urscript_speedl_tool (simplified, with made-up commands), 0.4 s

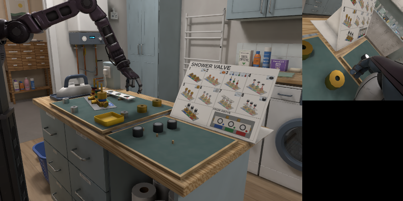R -89 253 1108, -1 100 -1, 82 1 -58, 62, tips 12 2 104, 20 77 105, 6 77 105, -8 34 55, -18 33 50. Base. Camera 372, 0 27 96, 100 0 0

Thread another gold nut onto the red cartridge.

speedl(in_tool([0.018, 0.081, 0.073, 0.02, 0.01, -0.04]), a=5)
rq_move(59)
set_thumb([0.000, 0.000, 0.000])
set_index([0.000, 0.000, 0.000])
set_middle([0.000, 0.000, 0.000])
set_ring([0.000, 0.000, 0.000])
set_little([0.000, 0.000, 0.000])
set_base([0.000, 0.000, 0.000])
